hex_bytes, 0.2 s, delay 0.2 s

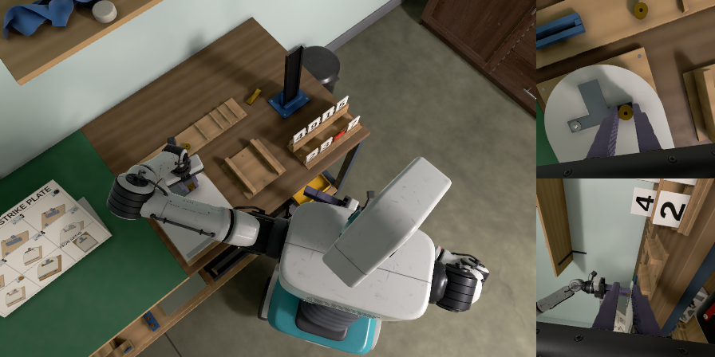R 126 1286 439, -89 -1 46, 0 100 1, 22. L -281 1315 470, 0 100 0, 87 0 49, 26. Base. Camera 1388, -1 94 35, 100 1 0

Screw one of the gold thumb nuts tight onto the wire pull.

800800800800800800D3A7F88037F67F67FB807FFF800800800
